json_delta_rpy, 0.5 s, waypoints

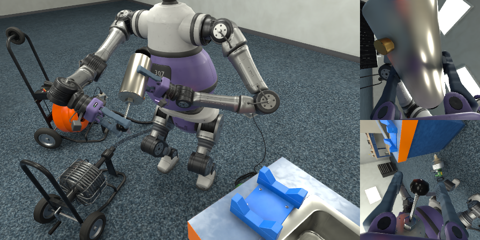R 563 114 128, -27 74 -61, -12 -66 -74, 76. L 382 47 216, 51 -69 52, 13 66 74, 91. Camera 955 587 575, -68 -43 -59, -50 87 -5

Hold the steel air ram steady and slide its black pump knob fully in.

{"right": {"position": {"x": -2.8, "y": 3.6, "z": -2.9}, "rotation": {"roll": 0.0, "pitch": 0.0, "yaw": 0.5}, "grip": 0.36}, "left": {"position": {"x": -0.1, "y": -0.9, "z": 4.3}, "rotation": {"roll": 0.0, "pitch": -0.4, "yaw": 0.0}, "grip": 0.81}}
